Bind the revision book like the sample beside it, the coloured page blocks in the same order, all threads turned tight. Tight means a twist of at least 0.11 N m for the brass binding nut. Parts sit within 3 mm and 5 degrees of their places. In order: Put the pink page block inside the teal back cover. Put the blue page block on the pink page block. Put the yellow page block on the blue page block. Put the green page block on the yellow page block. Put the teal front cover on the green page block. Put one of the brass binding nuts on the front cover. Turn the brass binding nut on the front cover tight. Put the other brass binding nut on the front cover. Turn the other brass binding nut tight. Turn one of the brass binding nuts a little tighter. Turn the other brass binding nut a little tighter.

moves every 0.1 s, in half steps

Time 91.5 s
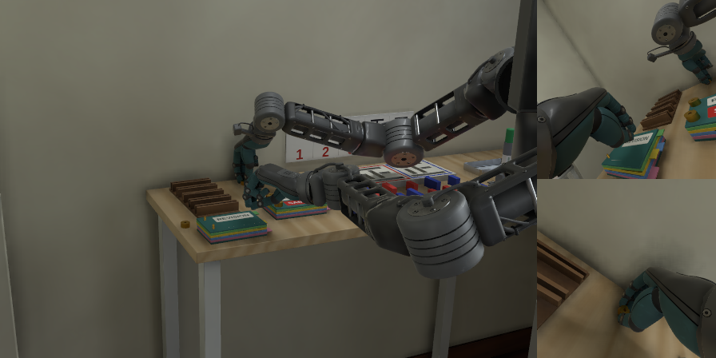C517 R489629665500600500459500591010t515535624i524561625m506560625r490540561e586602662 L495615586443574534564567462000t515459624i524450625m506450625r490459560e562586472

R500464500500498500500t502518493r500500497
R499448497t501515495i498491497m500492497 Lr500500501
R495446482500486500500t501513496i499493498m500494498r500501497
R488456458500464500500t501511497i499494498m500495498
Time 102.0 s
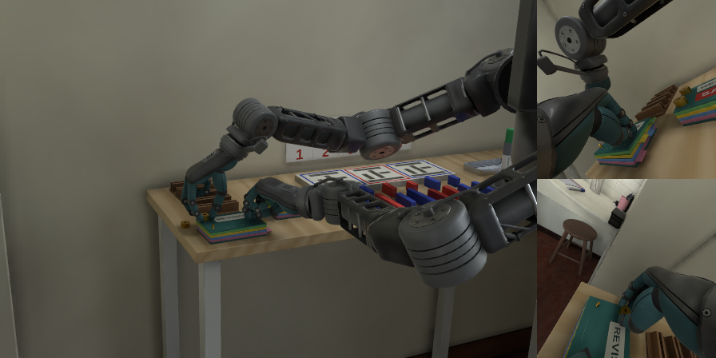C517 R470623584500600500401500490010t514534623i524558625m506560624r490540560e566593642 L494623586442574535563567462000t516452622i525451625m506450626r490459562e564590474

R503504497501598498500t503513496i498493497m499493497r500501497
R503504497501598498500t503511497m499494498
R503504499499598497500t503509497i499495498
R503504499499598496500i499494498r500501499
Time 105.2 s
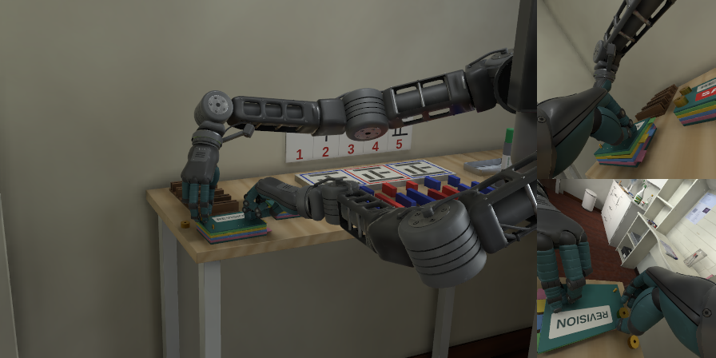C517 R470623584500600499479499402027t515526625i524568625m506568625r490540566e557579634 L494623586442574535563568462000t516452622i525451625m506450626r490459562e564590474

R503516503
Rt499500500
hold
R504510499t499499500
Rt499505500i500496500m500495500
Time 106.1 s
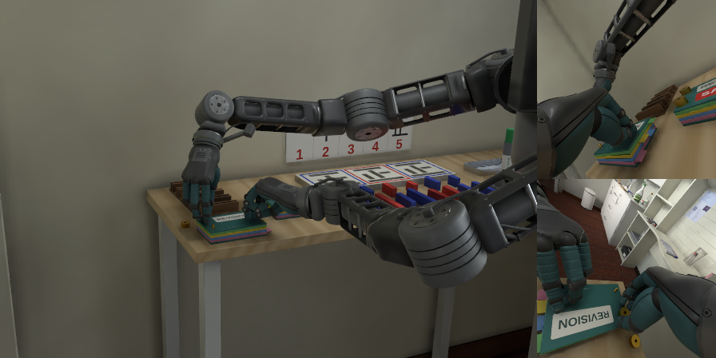C517 R471623584500600500476500403017t515530625i524562625m506562626r490540566e558579635 L494623586442574535563568462000t515452622i525451625m506450626r490459562e564590474

R502500501500510500500t501513496i499497499m500496498r500500498
R503500499500514500500t501509497i499499499m500498498r500500497
R501500498500540500500t501508497i499498499m500496498r500500497
R501500498498572499500t501510497i500498499m499494498r500500497
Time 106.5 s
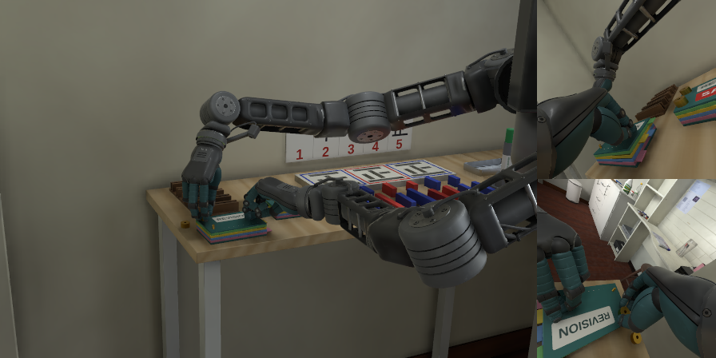C517 R471623584500600501460501408013t515533624i523560624m507562625r490540563e560582639 L494623586442574535563567462000t515452622i525451625m506450626r490459562e564590474

R503500499498586499500t501514495i500496498m499493497r500500497
R503500499498588499500t501516494i499495498m499491496r500500497
R503502499498590499500t501518494i499493498m500490496r500500497
R503500499499592497500t501518493r500501497
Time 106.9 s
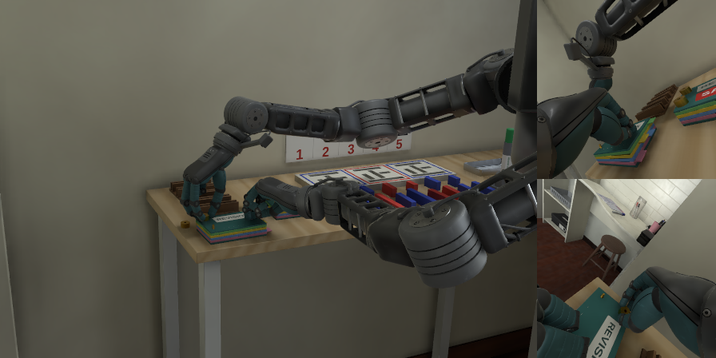C517 R471623584500600500413500451011t515535623i523560624m506562625r490540559e565587647 L494623586442574535563568462000t515452622i525451625m506450626r490459562e564590474

R503502499499594497500i499492498m500489495
R503502499501596498500m499488495r500501498
R503502499501598498500r500501499
R502504501501600498500
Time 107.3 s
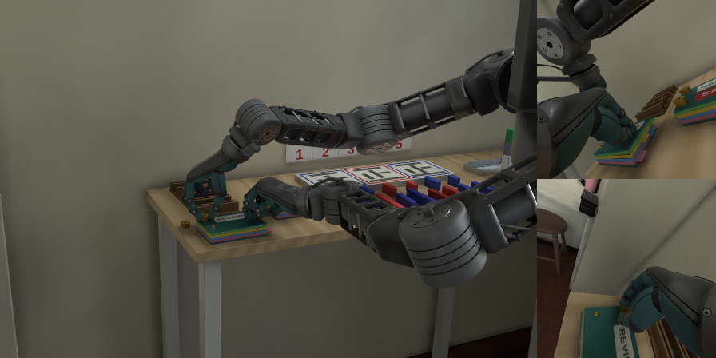C517 R471622584500600500402500520011t515535623i523559624m506562625r490542557e563589639 L494623586442574535563567462000t515452622i525451625m506450626r490459562e564590474

R502504501501600498500t501516494i499493497m500489495r499501499
R502504501501598498500
R502504501501594498500t501515495i498494498m500491496r500501499
R504502499499588496500
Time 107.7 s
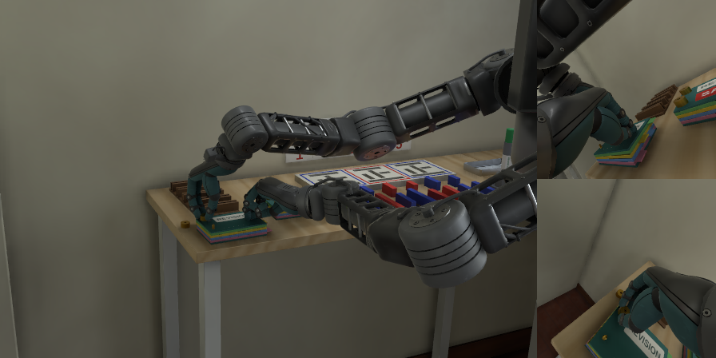C517 R470622584499600500433500574010t515534623i524559624m506561625r489543556e558586619 L494623586442574535563568462000t515452622i525451625m506450626r490459562e564590474

R504502499499576497500t501513496i499496499m500492497e481444414
R506504500501544498500t501515495i499494498m500491496
Rt501516495i499493498
R506504502501502498500t501515495
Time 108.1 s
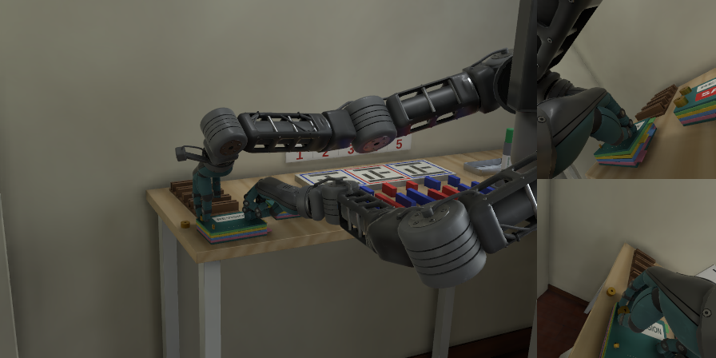C517 R470622584500600500472500596011t515535624i524560624m506561625r490543555e556578607 L494623586442574535563567462000t516452622i525451625m506450626r490459562e564590474

Rt501514495
hold
R504504499500498500500t500509498i499496499m500494498
R504500499500494500500t500503499i500499499m500498499
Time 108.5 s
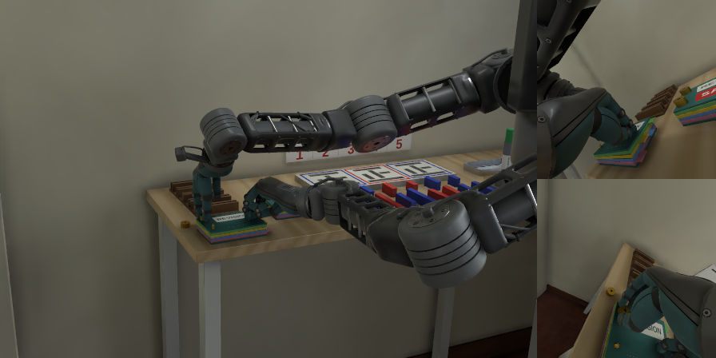C517 R470622584499600501472499596011t515534624i524560625m506561625r490543555e556578607 L494623586442574535563567462000t516452622i525451625m506450626r490459562e564590474

R504498501498490499500t500499500i500501500m500501500
R504498501499488497500t500497500i500503500m500503500
R502498501500482500500t499494500i500505500m500506500r500500501
R503500499500452500500t499493500i499506500m500506500r500498505
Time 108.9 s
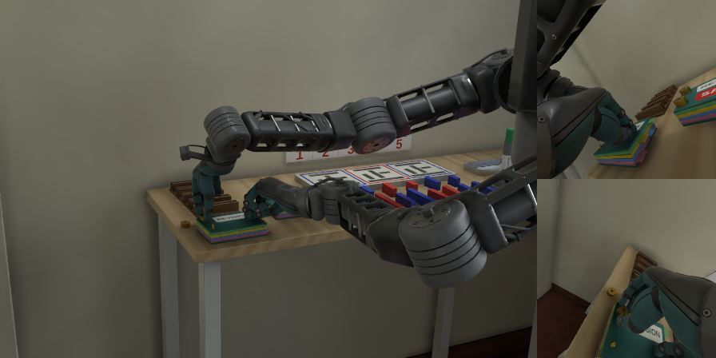C517 R470621584500600500464500593018t515531624i524563625m506564625r490543556e556580610 L494623586442574535563567462000t516452622i525451625m506450626r490459562e564590474

R502502501500420500500t500495500m500503500r500499505
R503502503500406500500t500498500m500501500r500499505e520534607
R504500501500402500500r500499505
R503500499500400500500r500499505
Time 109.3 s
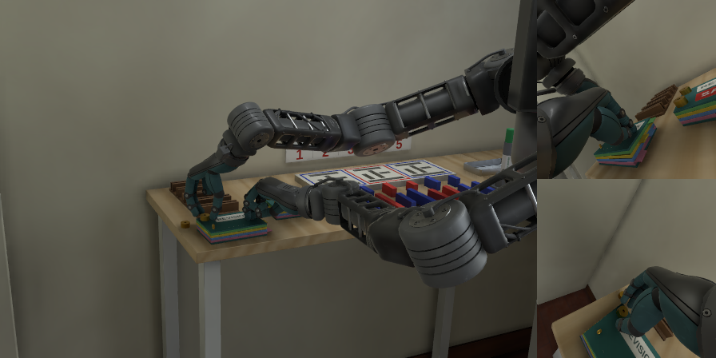C517 R471622584500600501415500552027t515526624i523568625m506567625r490541562e560587631 L494623586442574535563568462000t515452622i525451625m506450626r490459562e564590474

R503500499499400502500
R503500499497402501500
R500500500498402499500e514488555
R500498500497404501500
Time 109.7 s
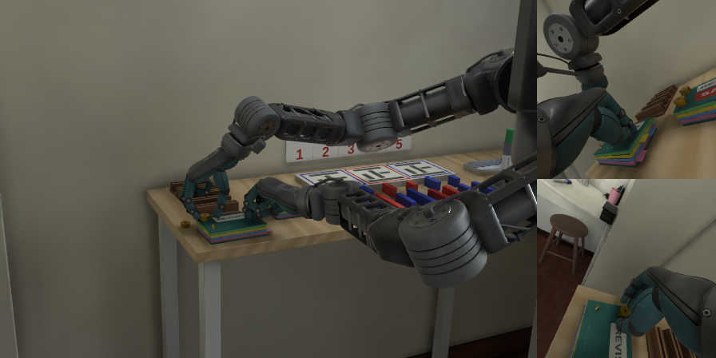C517 R471622584500600501402501481027t515526624i523568625m506568625r490541566e564588645 L494623586442574535563568462000t515452622i525451625m506450626r490459562e564590474

R499496502497406501500
R500498500499408502500e489478501
R498498499499410502500
R498502499500410500500
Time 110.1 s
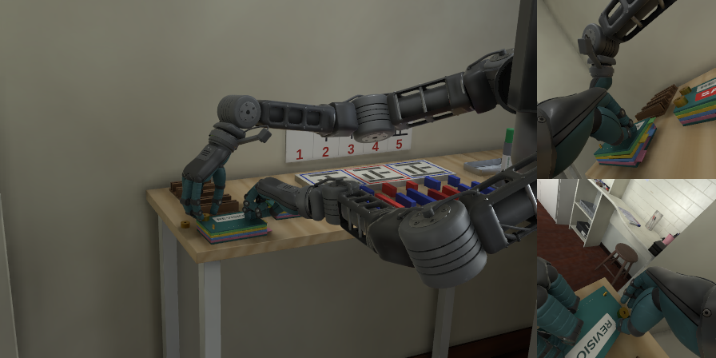C517 R471622584500600501436500423027t515526624i523568625m506568625r490541566e563583646 L494623586442574535563568462000t515452622i525451625m506450626r490459562e564590474

R501508498500410500500
R501506496499430502500
R503504499499464502500
R504502501
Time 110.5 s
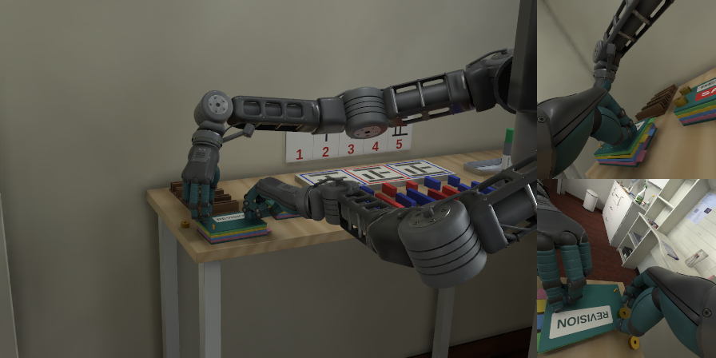C517 R471623584500600499480499402027t515526624i523568625m506568625r490541566e557578634 L494623586442574535563568462000t516452622i525451625m506450626r490459562e564590474

hold
hold
hold
hold
R500504500
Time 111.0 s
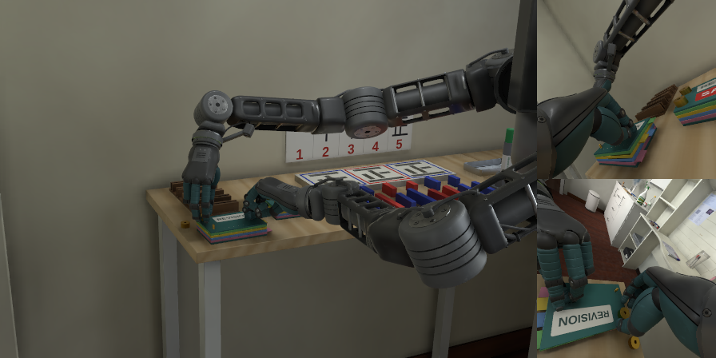C517 R471623584500600500480500402027t515526624i523568625m506568625r490541566e557578635 L494623586442574535563568462000t515452622i525451625m506450626r490459562e564590474

hold
R503502499
hold
hold
R503500499500504500500t500504500i500497500m500496500
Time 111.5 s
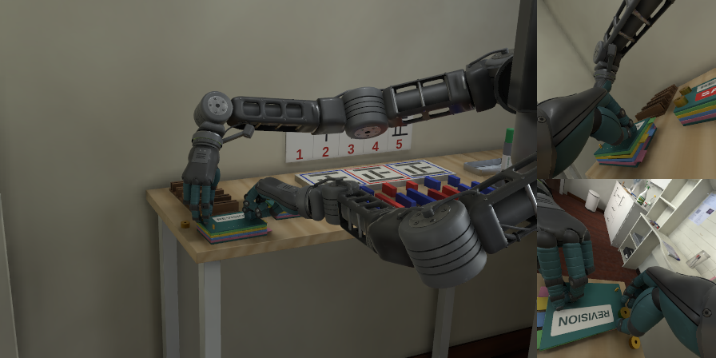C517 R471623584500600500480500402027t515526624i523568625m506567625r490541566e557578634 L494623586442574535563568462000t515452622i525451625m506450626r490459562e564590474

R503500499500508500500
R502502501500510500500t500504500m500496500
R502502501500510500500t500504500i500497500m500496500
R503502499500510500500t500499500
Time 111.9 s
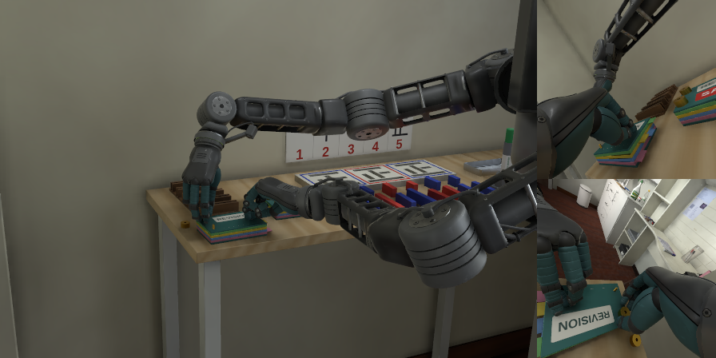C517 R471623584500600500474500404019t515530624i523564625m506563625r490541566e558579637 L494623586442574535563568462000t515452622i525451625m506450626r490459562e564590474

R501500498498514499500i500497500
R502502501499542497500t500501500i500499500m500501500
R502502501501570498500t500507499m500498500
R504502499500584500500t501515496i499496499m500494498r500500497
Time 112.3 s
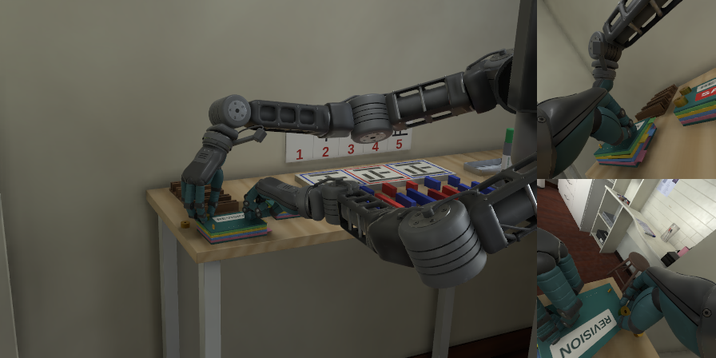C517 R471623584500600501446501416016t515531624i523562625m506561625r490541566e562583643 L494623586442574535563567462000t515452622i525451625m506450626r490459562e564590474

R503500499498588499500t502521492i499492497m500490495
R503500497498590499500t503520492i499492497m500490495r500500497
R503502497498592499500t503520493i499492497m499489495r500500497
R501500496498594499500t503518494
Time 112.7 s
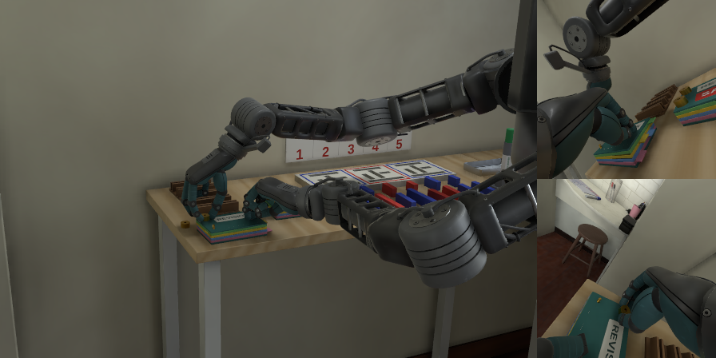C517 R471623584500600500403500476011t515535623i523561624m506560625r490541561e565587648 L494623586442574535563567462000t515452622i525451625m506450626r490459562e564590474

R501502496499596497500r500500497
R501502496499598497500r500501497
R501502498501598498500
R501502498501598498500r500501498
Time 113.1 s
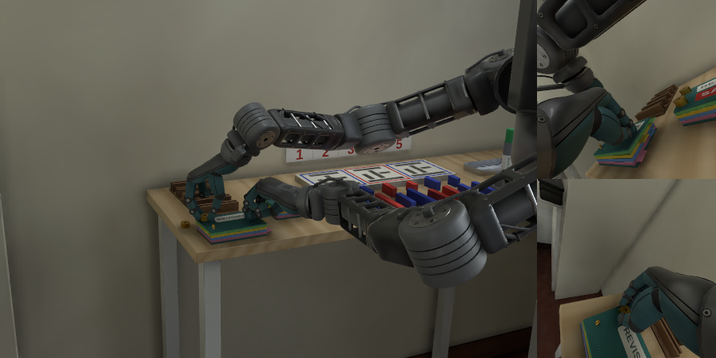C517 R470623584499600499411500546010t516535623i523560624m505559624r490542558e561588636 L494623586442574535563568462000t515452622i525451625m506450626r490459562e564590474

R503502499501598498500
R503502499501596496500t501518493i499493498m500491496r500501498
R503502499501590496500
R504504499501576498500e483448410
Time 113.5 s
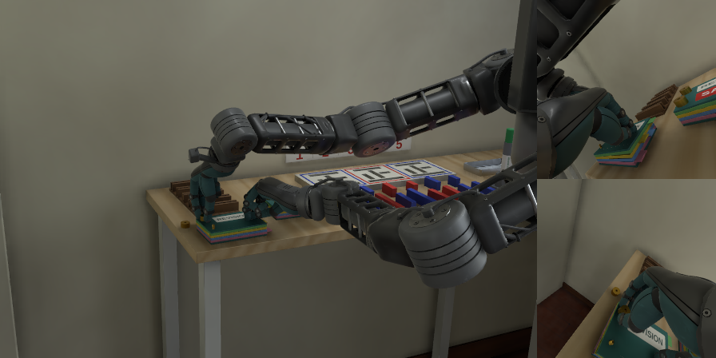C517 R470623584499600499459500591010t516535623i524560624m505559624r490543556e557583615 L494623586442574535563568462000t515452622i525451625m506450626r490459562e564590474

R504504499501544498500
R504502501501516498500t501516494
Rt500510497i499496499m500494498
Rt500511497
Rt500514496i499494498m500492497 Lt500504501i498503499m500501498
Rt500515495i499493498 Lt500499500i497506498m500505498
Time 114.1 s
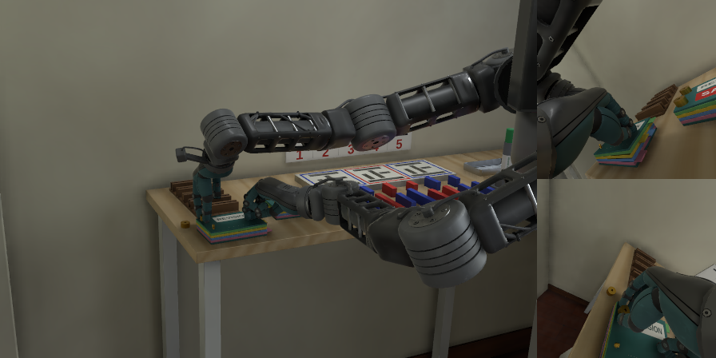C517 R470623584500600500472500596011t516534624i524561624m506559625r490543556e556578608 L494623586442574535563567462000t516452622i525450626m506449625r490459562e564590474

R504502499500498500500t500508497i499497499m500496498
R504502499500494500500t500499500i500501500m500501500
R504502499501492498500t500497500i500502500m500502500
R504500501501490498500t500496500i500504500m500504500
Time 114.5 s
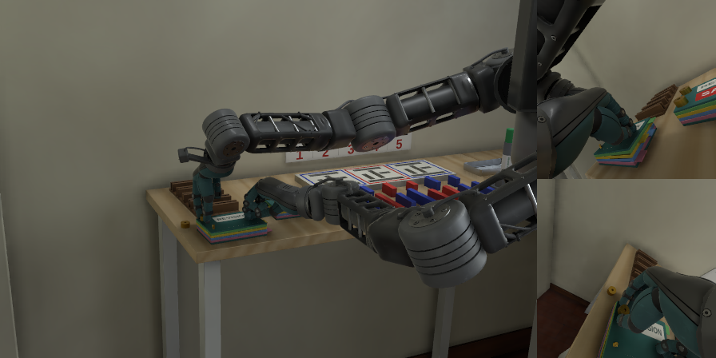C517 R471623584500600500467500595015t516532624i524563625m506561625r490543556e556578609 L494623586442574535563568462000t516452622i525450626m507450626r490459562e564590474

R502500501500472500500t499494500i500506500m500506500r500499502
R502500501499440502500i500506500m500506500r500499505
R502500501499414502500t499496500i500502500r500499505
R502500501500404500500r500499506e519526605
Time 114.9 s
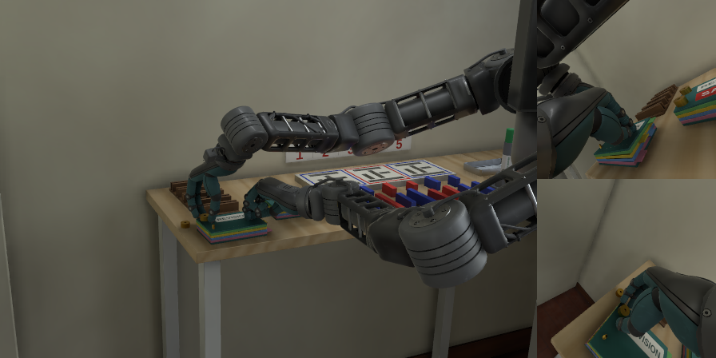C517 R471623584500600500427500568026t515527624i524568625m506568625r490542561e558585623 L494623586442574535563568462000t516452622i525450626m507450626r490459562e564590474

R503500499500402500500i500499501r500499505
R503500499499402502500t500499501r500499504
R502498501499404502500m501500500e524500577
R502498501499404502500
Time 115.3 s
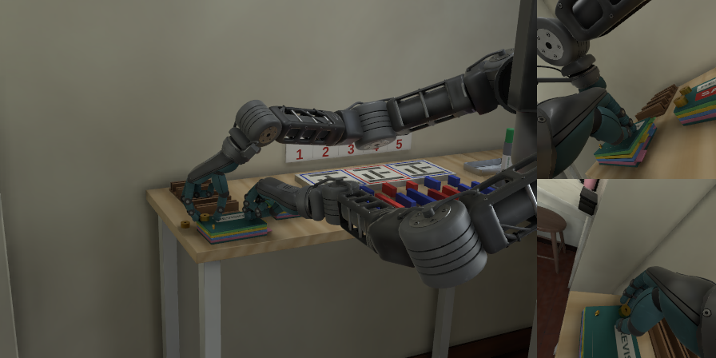C517 R471623584500600501400500503028t515525625i524568626m506568625r490540565e563587642 L494623586442574535563568462000t516452622i525450626m507450626r490459562e564590474

R500498500498404499500r500500501
R499498502498404499500
R497496501497408501500e495478515
R497498501497410501500
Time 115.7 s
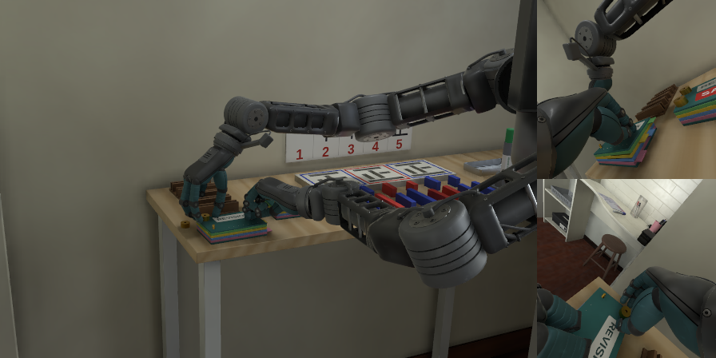C517 R471623584500600501422501437028t515525625i524568626m507568625r490540566e564584648 L494623586442574535563568462000t516452622i525450626m507450626r490459562e564590474

R498498499499412502500
R501502498499412502500
R501502498499416502500
R501502498499444502500
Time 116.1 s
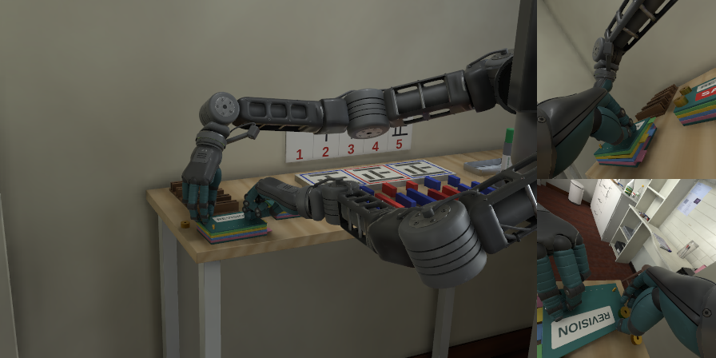C517 R471623584500600499473499404027t515525625i524568626m507568625r490540566e559579639 L494623586442574535563568462000t516452622i525450626m507450626r490459562e564590474

R503500499500478500500
R504502501
R502502501500500500500
hold
hold
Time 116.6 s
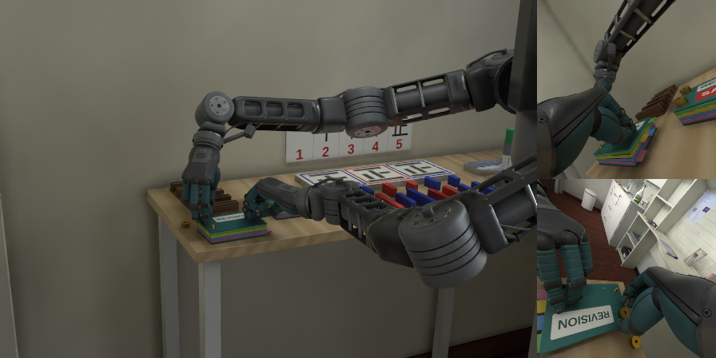C517 R471623584500600499477499403027t515525625i524568626m507568625r490540566e557578636 L494623586442574535563568462000t516452622i525450626m507450626r490459562e564590474

R503502499502504501500t500506500i500494500m500496501
R503502499500508500500
R502502501500510500500t500506499i500494499m500495500
R502500501500510500500t500502499i500498499m500499499
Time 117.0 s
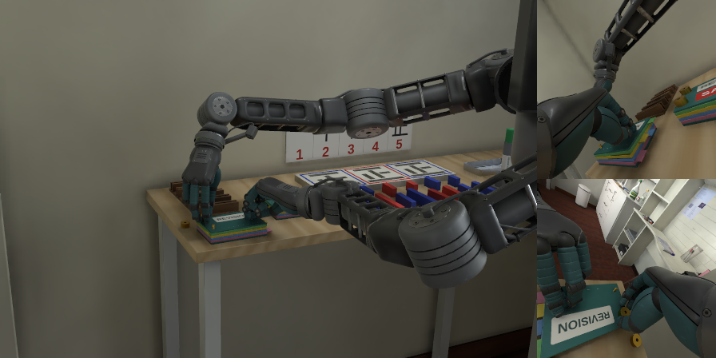C517 R471623584500600500472500404017t515530625i524561625m507563625r490540566e558579638 L494623586442574535563568462000t516452622i525450626m507450626r490459562e564590474

R503500499500508500500t501507498i499497499m500497499r500500499
R501500498500514500500t501514495i499494498m499495497r500500497
R500502500501542498500t502522492i498491497m499491496
R503502499499570497500i499492497r500500497
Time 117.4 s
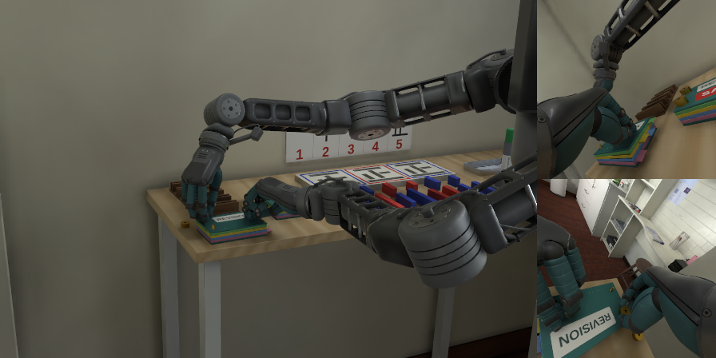C517 R471623584501600501451501413011t515534623i523558624m506561624r490540563e560581642 L494623586442574535563568462000t516452622i525450626m507450626r490459562e564590474

R503500499498584499500r500500497
R503500499498588499500i499492497r500500497
R501502498498590499500r500500497
R501502498498592499500m500492497r500501497
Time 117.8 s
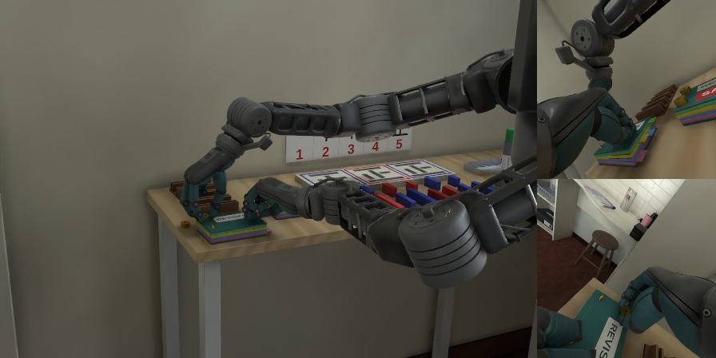C517 R471623584500600500408500461010t514534623i524558624m506561624r490541560e564584649 L494623586442574535563568462000t516452622i525450626m507450626r490459562e564590474

R503502499501594498500
R503502499501596498500t504518494i498492497r500501498
R501504498501598498500
R502504501499600497500r500501498
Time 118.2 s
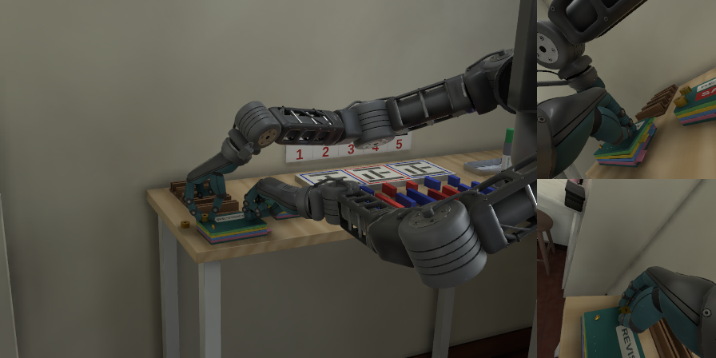C517 R470623584499600500405500531010t514535623i524558624m506561624r490542557e562586640 L494623586442574535563568462000t516452622i525450626m507450626r490459562e564590474

R502504501499600497500
R502504501501598498500
R504504501501594496500t503516494m500493497r500501499
R504504501501586496500
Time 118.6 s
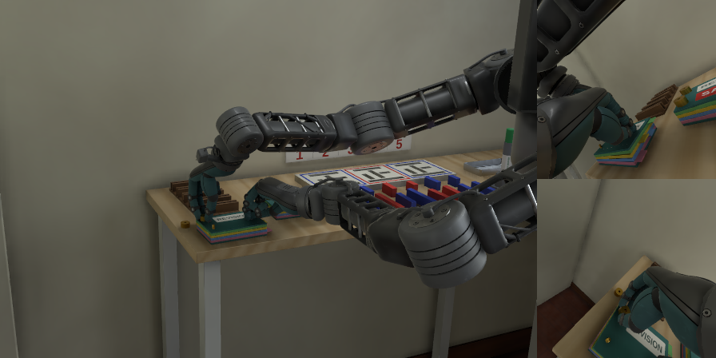C517 R470623584500600499449500586010t515534623i524559624m506561624r490543556e557583620 L494623586442574535563568462000t516452622i525450626m507450626r490459562e564590474

R504506501501574498500e486448412
R506504500500546500500
R506504502t503517494
R506504502501502498500i498491497
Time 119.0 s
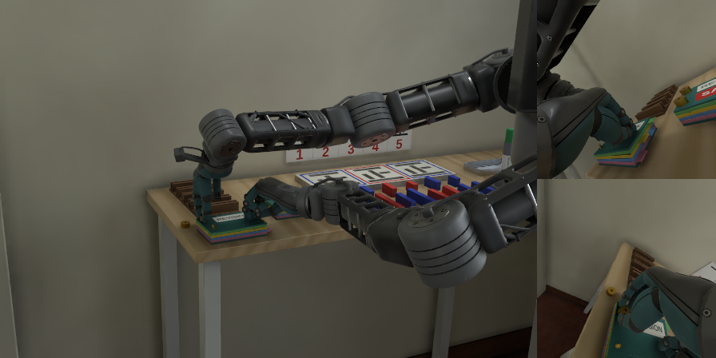C517 R470623584499600500474500597011t516534623i524559624m506561624r490543555e555576608 L494623586442574535563567462000t516452622i525450626m507450626r490459562e564590474

hold
hold
R504502501498494499500t501513496i498493498m500495498
R504502501498490499500t500504498i499498499m500498499
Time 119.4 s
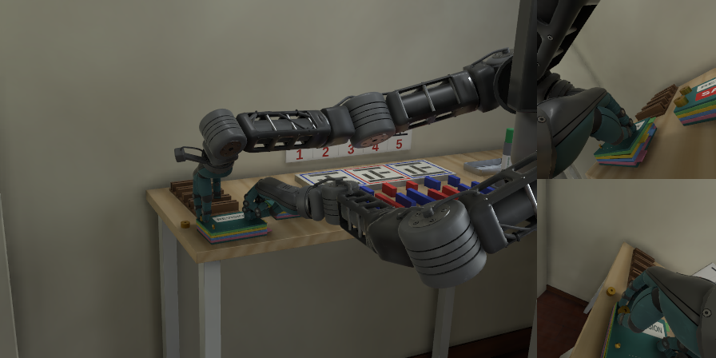C517 R470623584499600500473500596011t516534624i524559625m506561624r490543555e555576608 L494623586442574535563567462000t516452622i525450626m507450626r490459562e564590474

R504502501501490498500t500499500i500501500m500501500
R504500499501484498500t500497500i500503500m500503500
R504500499500456500500t500496500i500505500m500505500
R502500501500424500500m500504500
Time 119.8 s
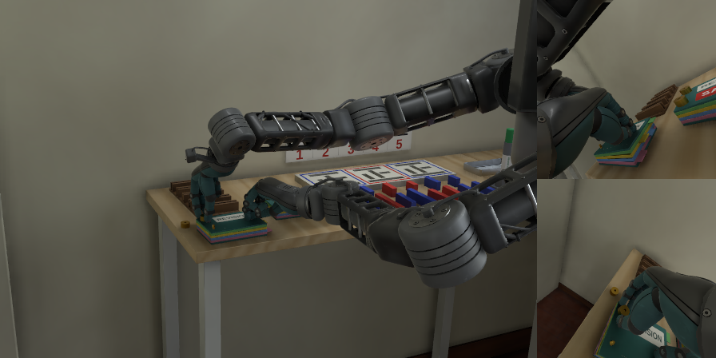C517 R470623584500600500451499587019t516530624i524564625m506565624r490543555e556579614 L494623586442574535563567462000t516452622i525450626m507450626r490459562e564590474

R504502501500408500500t500497500r500500501 Lm499506497
R502500501500404500500t499497501i500502501m500501501r500498505e521520605
R503500499500404500500i500502501m500501501r500499505
R502498501498404499500t499498501r500499505
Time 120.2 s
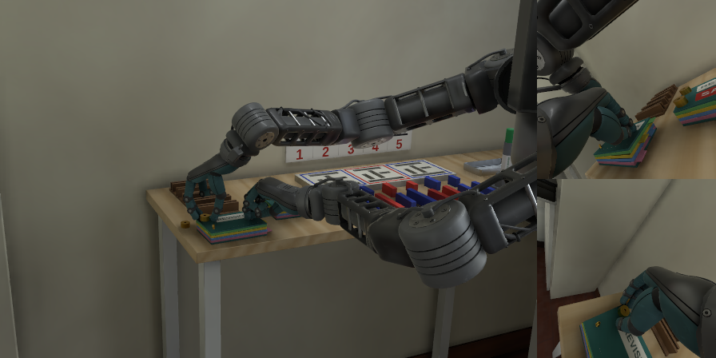C517 R471623584500600501406500533025t515527624i524567626m506567625r490542560e560585636 L494623586442574535563568462000t515452622i525450626m507450626r490459562e564590474

R503498499497404501500i500501500r500499505e524500575
R502500501497404501500t500499500r500499505
R500500500497406501500r500499504
R498498499497408501500m500501500
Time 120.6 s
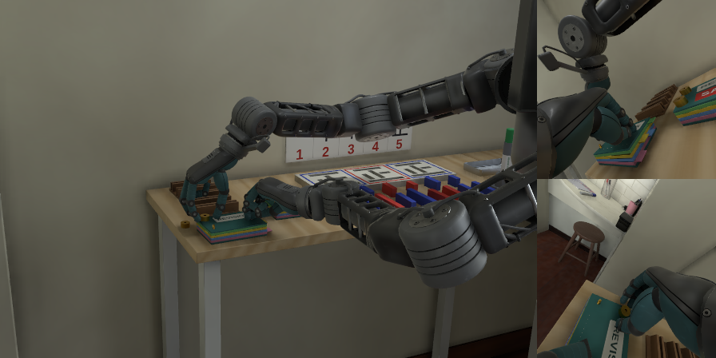C517 R471623584500600501407500464027t515526625i524567626m506567625r490541566e564584648 L494623586442574535563568462000t515452622i525450626m507450626r490459562e564590474

R498498499499412502500e495478509
R499498502499416502500
R499500502500416500500
R501504498500414500500
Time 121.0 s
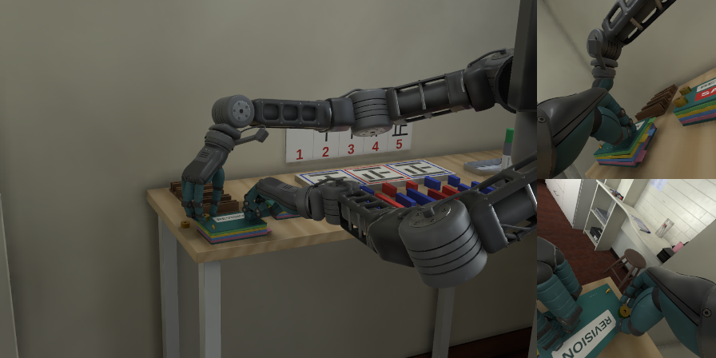C517 R471623584501600501447501415027t515526625i524567626m506568625r490540566e562580646 L494623586442574535563568462000t515452622i525450626m507450626r490459562e564590474

R501504496499426502500
R501502496499458502500
R503502499
hold
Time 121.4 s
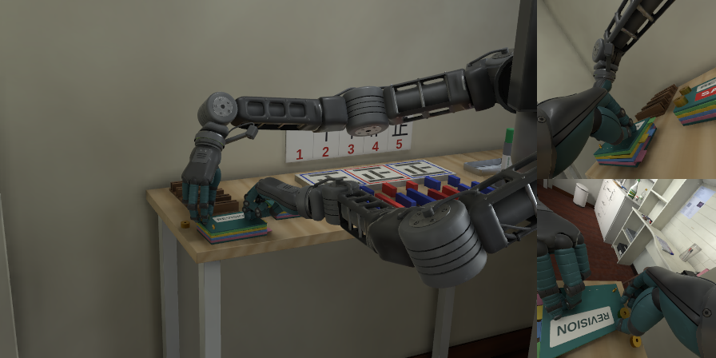C517 R471623584500600500471500404027t515526625i524567626m506568625r490540566e558578638 L494623586442574535563568462000t515452622i525450626m507450626r490459562e564590474

hold
R502502501500504500500t500506500i500494500m500496500
R502502501500508500500
R502502501500510500500t500505500i500494500m500496500
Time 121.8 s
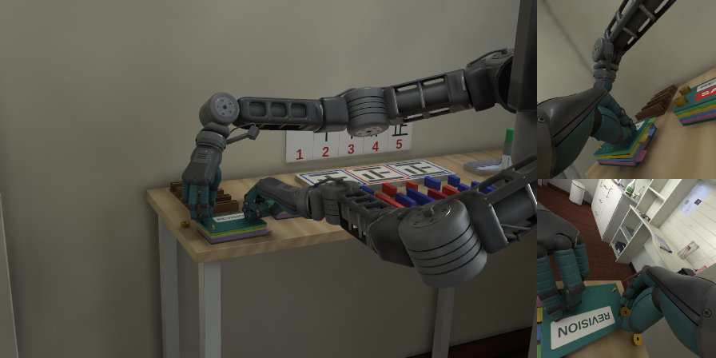C517 R471623584500600500468500405019t515530625i524562626m506565625r490540566e559578639 L494623586442574535563568462000t515452622i525450626m507450626r490459562e564590474

R502500501500510500500t500501500m500496500
R503502499500508500500t500503499m500499500
R503502499500514500500t501510497i499496498m500498498r500500498
R502502501501540498500t501517494i498493497m500495497r500500497
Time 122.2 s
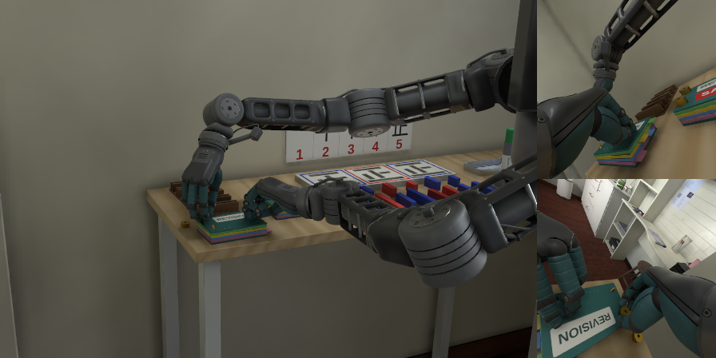C517 R471623584500600500461500408014t515532624i524559625m506562624r490540566e560579642 L494623586442574535563568462000t515452622i525450626m507450626r490459562e564590474

R502502501499570497500t502521493i498491497m500492497r500500497
R501500498498582499500t503520493i499491497r500500497
R501500498498586499500m499491497r500500497
R501500498498586499500r500500497
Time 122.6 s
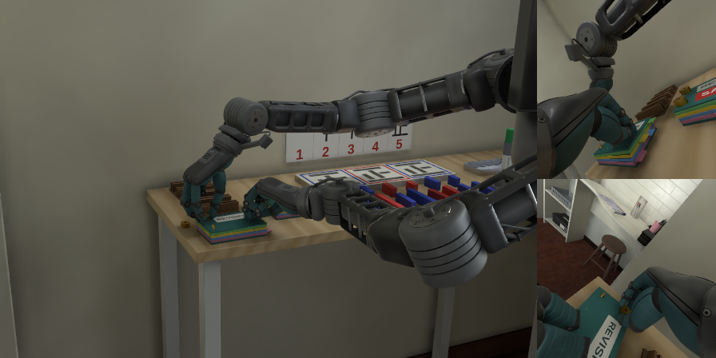C517 R471623584500600500413500450010t515535624i524558625m506561624r490541561e564582650 L494623586442574535563568462000t515452622i525450626m507450626r490459562e564590474

R503502499498590499500t503518494r500500497
R501502498499596497500t503516494i498492497m500494497r500501497
R501502498501602498500t503514495i498493497r500501497
R501504498501606498500t503512496i498494498m500495498
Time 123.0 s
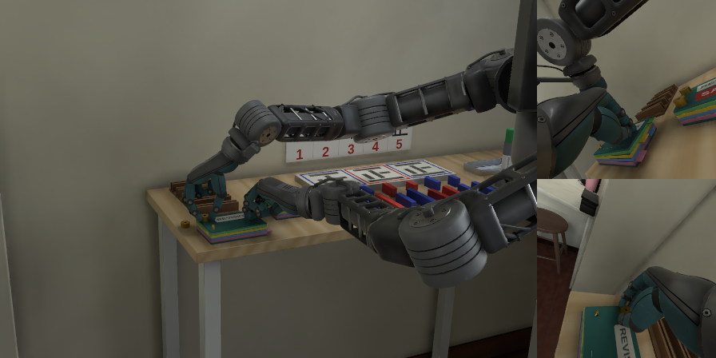C517 R471623584500600500402500520010t514535624i524559625m506561624r490541557e562584644 L494623586442574535563568462000t515452622i525450626m507449626r490459562e564590474

R502504501501608498500r500501499
R502504501501608498500i498493498r500501499
R502504501501604498500r500501499
R504504501501596498500e480462393
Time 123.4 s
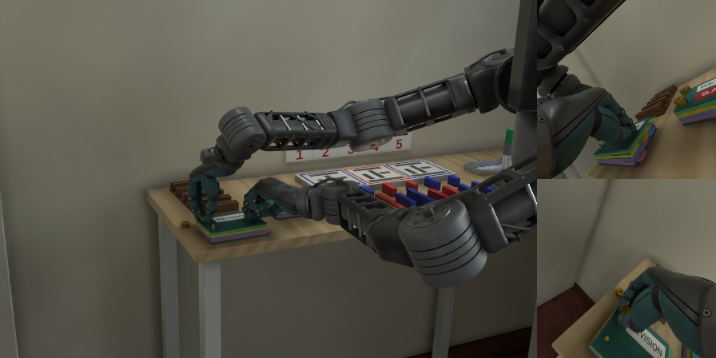C517 R470623584499600500444500583011t515535624i524559625m505561624r490543556e557582623 L494623586442574535563568462000t516452622i525450626m507450626r490459562e564590474

R504504501501574498500
R504504501501538498500
hold
R506504502t501511496
